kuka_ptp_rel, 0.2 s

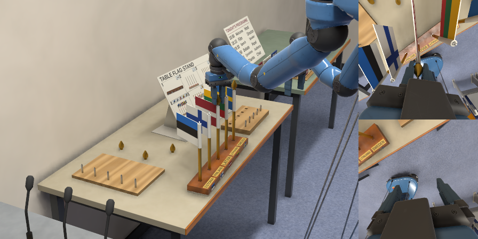R joints 20 21 95 0 -115 -20, 519 -373 1033, 0 0 -100, 0 -100 0, 94. L joints -20 45 57 0 -104 -7, 641 11 1060, -3 0 -100, -46 -89 1, 23. Torso joints 817. Base. Camera -640 1588 1865, 63 -66 -40, -73 -69 -1

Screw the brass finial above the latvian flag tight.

R: PTP_REL {A1 0.00, A2 0.03, A3 -0.08, A4 0.00, A5 0.03, A6 0.00}
L: PTP_REL {A1 0.06, A2 -0.04, A3 -0.05, A4 0.13, A5 0.13, A6 -24.27}
L: GRIP(0.0)
